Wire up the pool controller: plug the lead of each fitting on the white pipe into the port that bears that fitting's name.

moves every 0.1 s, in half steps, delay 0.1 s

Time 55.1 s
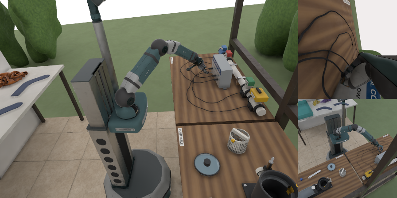C538 R596697577558581487516504599005t515532625i516558626m507545563e507606504

hold
R504496498502500498500
R506494498504500494500
R508496498
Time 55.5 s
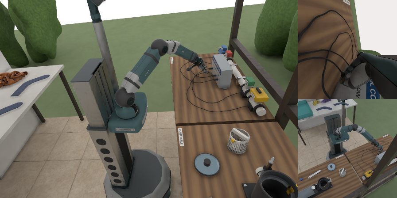C538 R597696577559580488516503599005t515532625i516558626m507545563e507606504

R510498500
R510500500500502500500
R510498500
R510496498
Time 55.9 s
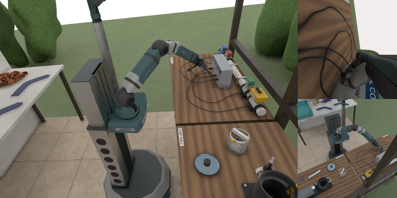C538 R599697577560579488517502599005t515532625i516558626m507545563e508606504

R510496498498500500500
R510498500
R510498500
R510498498498500500500
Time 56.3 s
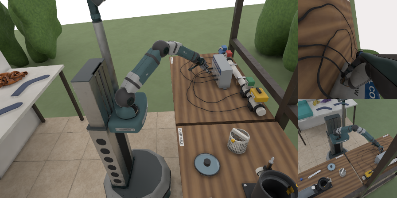C538 R601696577560579487517503598004t515532625i516558626m507545563e509608504

R510498498
R508496500
Rt501513496i502487495
Rt500515495i502485494
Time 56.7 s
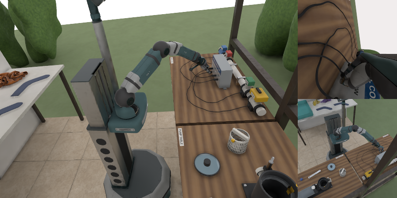C538 R602696577560579487517504598004t515532625i516558626m507545563e509609505

Rt500517494i502483493
R504498498t501523491i503478490
R508498498t504535484i507467482m500500501
R514498498t505542478i508461475
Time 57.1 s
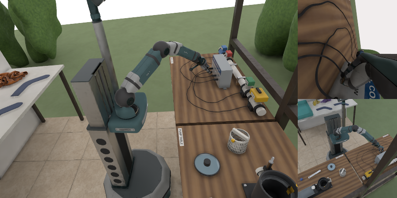C538 R602696577560579487517504598003t515533624i518557626m507545563e509609505

R516498498498500500500i506460474
R518498496
R516498496m500500499
R520498496
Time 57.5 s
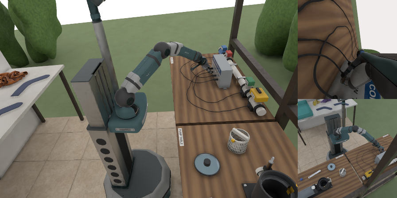C538 R604696576559579486517505598003t514533624i517557626m507545563e510610505

R524498496500502500500
R526498496
R530498494500500498500
R524498494498500498500
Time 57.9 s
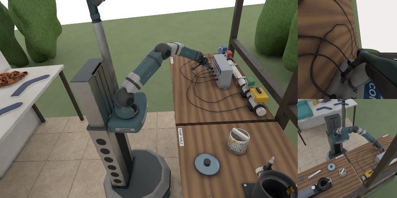C538 R607696576559579485518506598003t515533624i517557626m507545563e511612505

hold
hold
R512498496t505538480i507462477
R506498498t504534484i506467481
R500498498502500498500t503530487i505470484
